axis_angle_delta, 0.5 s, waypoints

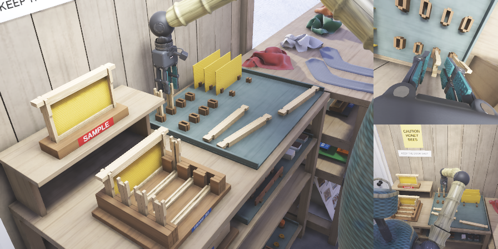R 903 -213 985, -1 0 -100, -1 100 0, 36. Base. Camera 83 707 1614, 53 -65 -55, -80 -60 -5

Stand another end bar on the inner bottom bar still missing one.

position: 0.0 0.0 0.1; gripper: 0.0
base: 0.0 0.0 0.0
